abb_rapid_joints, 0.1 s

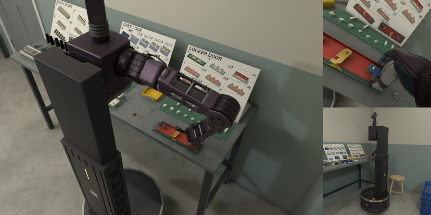R joints 42 83 -119 115 -47 -33 142, 245 -310 831, -1 21 -98, 100 -4 -2, 18, tips 13 18 90, 14 61 91, 5 37 62, -8 34 55, -18 33 50. Torso joints 781. Base. Camera -494 -653 1803, 59 43 -68, 58 -81 0
MoveAbsJ [42.5,83.0,-119.4,115.5,-47.4,-33.5,141.8], vmax, fine, tool0;
g_MoveTo 18.3;
Set_thumb [13.3,17.6,90.2];
Set_index [13.8,60.6,91.4];
Set_middle [5.3,36.5,62.0];
Set_ring [-8.0,34.1,55.2];
Set_little [-18.0,33.2,49.7];
Set_torso [781.4];
Set_base [0.0,0.0,0.0];

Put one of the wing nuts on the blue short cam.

MoveAbsJ [49.0,82.5,-126.6,115.5,-48.0,-34.3,143.1], vmax, fine, tool0;
g_MoveTo 18.2;
Set_thumb [12.9,17.2,90.2];
Set_index [13.7,60.4,91.3];
Set_middle [5.4,36.5,62.1];
Set_ring [-8.1,34.2,54.9];
Set_little [-18.2,33.0,50.0];
Set_base [0.1,-0.1,0.0];
